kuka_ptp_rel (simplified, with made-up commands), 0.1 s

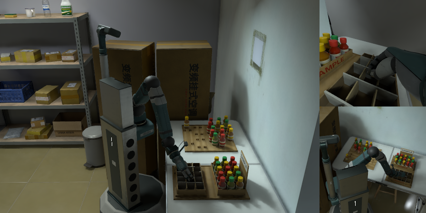R joints 100 36 119 -33 40, -16 -596 54, 31 -49 -82, -66 -73 19, 0, tips 16 40 123, 21 54 125, 4 52 125. Torso joints 468. Base. Camera -965 -1462 1063, 59 70 -41, 76 -65 -2

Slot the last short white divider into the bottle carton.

GRIP(1.8)
SET_thumb({thumb_x 0.2, thumb_y -2.3, thumb_z 0.1})
SET_index({index_x -0.7, index_y 2.3, index_z -0.1})
SET_middle({middle_x -0.1, middle_y 2.2, middle_z 0.0})
